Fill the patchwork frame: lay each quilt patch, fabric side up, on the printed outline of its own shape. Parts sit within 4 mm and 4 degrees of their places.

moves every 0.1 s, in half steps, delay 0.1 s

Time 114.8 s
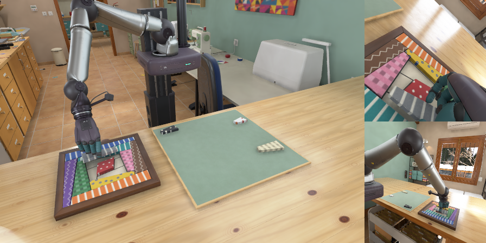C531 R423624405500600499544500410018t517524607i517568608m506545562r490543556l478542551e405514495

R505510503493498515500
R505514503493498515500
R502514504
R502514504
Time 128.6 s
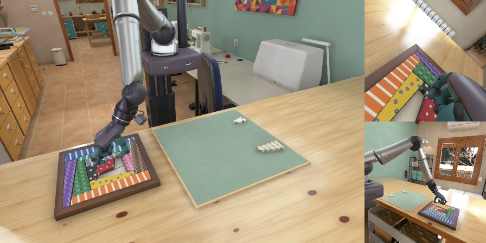C531 R446620392500600499420499441028t516517607i517576608m506544573r490540563l478540557e457497463

R650498531501462498500m500500501r500500502
R651498530501462498500l501500501
R651500530501460498500
R648500530500460500500
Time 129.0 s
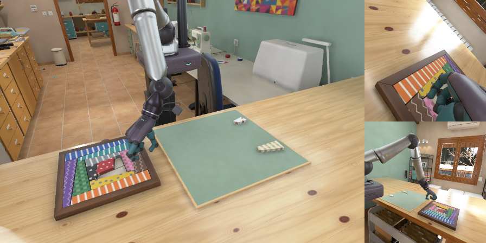C531 R472620397501600499435500424028t516517607i517576608m506544574r490540565l479540559e468493463

R648500530500462500500l500499501
R648498530500462500500
R648498530500462500500
R648498530500460500500
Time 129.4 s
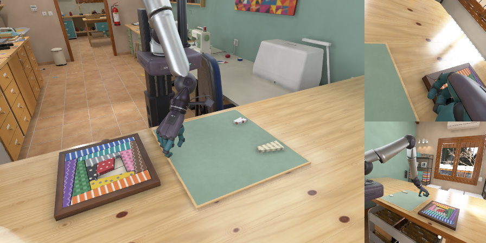C531 R497620402500600499454500411028t516517607i517576608m506544574r490540566l479539560e478493463

R648500530500460500500
R648500530500460500500e555516494
R649498529500462500500e555518494
R648498528500462500500e557520495
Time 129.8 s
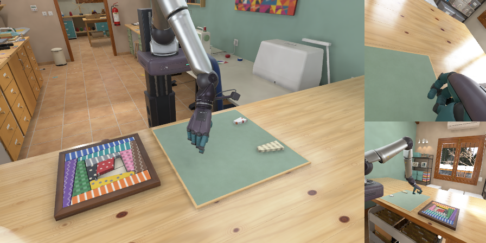C531 R523620407500600500477500403028t516517607i517576608m506544574r490540566l479539560e488495462

R648498530500462500500e560522497
R646498529500460500500
R648498530500460500500
R646500529500462500500
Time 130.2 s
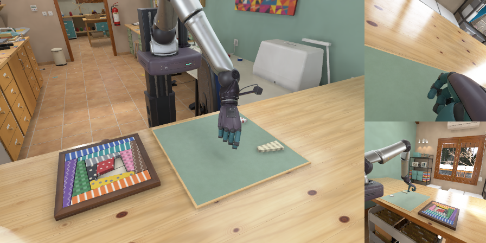C531 R549620412499600500500500400028t516517607i517576608m506544574r490540566l479539560e499499462

R648502530500462500500
R642506529500462500500
R617516523501468498500
R586526518499476497500
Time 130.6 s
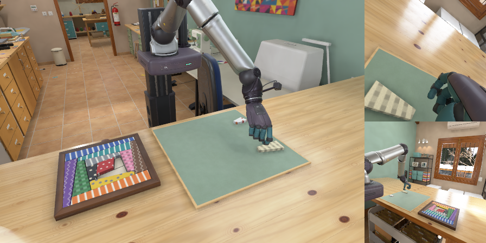C531 R574621416499600500522500402028t516517607i517576608m506544574r490540566l479539560e510505462

R548522511
R520512505
hold
hold
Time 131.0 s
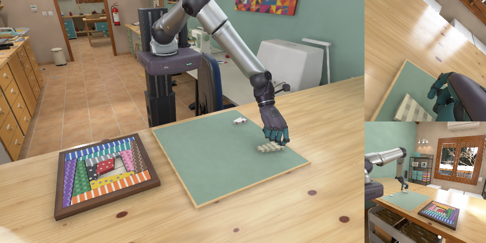C531 R583624418500600500530500404028t516517607i517576608m506544574r490540566l479539560e513509462

R497498501500500500500
hold
hold
hold
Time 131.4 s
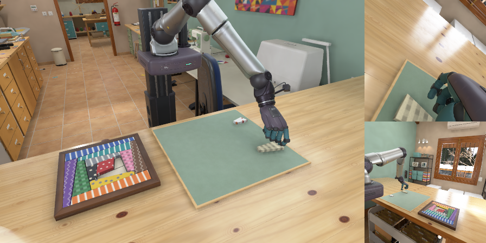C531 R583624418499600500530500405028t516517607i517576608m506544574r490540566l479539560e513509462

R496514502
R496530500
R496536500
R497530501
R497518501
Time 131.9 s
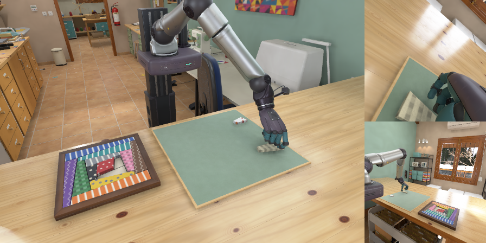C531 R583629418499600500530500404028t516517607i517576608m506544574r490540566l479539560e515513461

R496512502498498499500
hold
hold
hold
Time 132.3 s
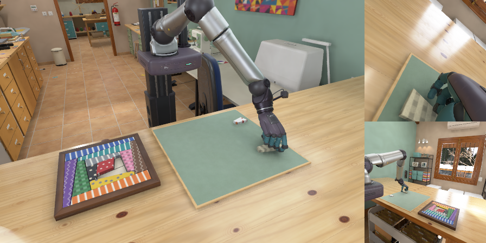C531 R583631418500600499530500405028t516517607i517576608m506544574r490540566l479539560e515514461

Rt500506500i500495500
hold
Ri500495500
Ri500495500
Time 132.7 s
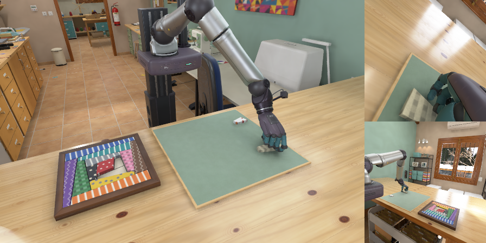C531 R583632418500600499530499405021t516522607i517572608m506544574r490540566l479539560e515514461

Rt500498500i500499500
Rt500500499i500497499m500500498r500500499l500501498
Rt500502499m500500497r500500497l501500497
Rt501504499i501495499m500500497l501500497
Rm500500497r500500497l501500497
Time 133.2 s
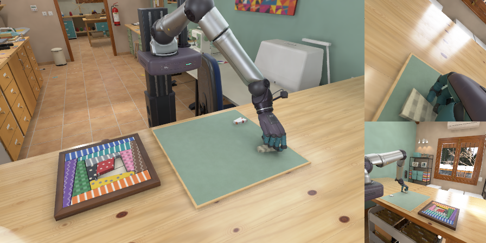C531 R582631418500600499530499405020t516522607i517570608m506544572r490540563l479539557e515514461

Rt501505498i501494498m500500497r500500497
Rm500500497r500500497l500500498
Rm500500497r500500497l500500498
hold
R496484500m500500497r499501498l500501498
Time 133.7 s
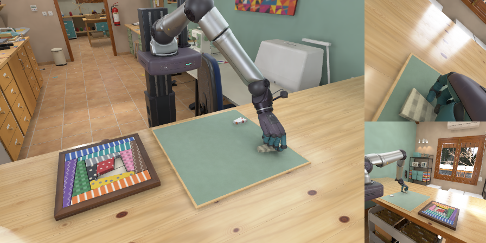C531 R582631418500600499530499405020t517522607i517570608m506544567r491540559l479539554e515514461

R491458499
R462440493t500504499m500500497r500501498l500501498
R415438485501498498500e428438498
R373454478501496498500e407438494
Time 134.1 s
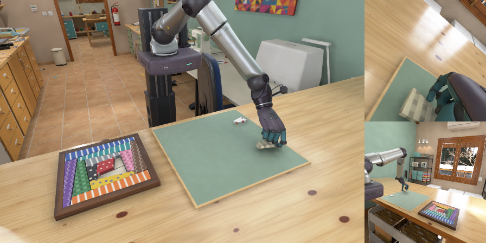C531 R577624417500600499531499405020t517522607i517570608m506544564r490541557l479541552e509506462

R351474471500494500500m500501499r499502499l500501499e396450493
R344490472502494501500e396462493
R341498472502494501500e392474492
R339498471502494501500e385480495
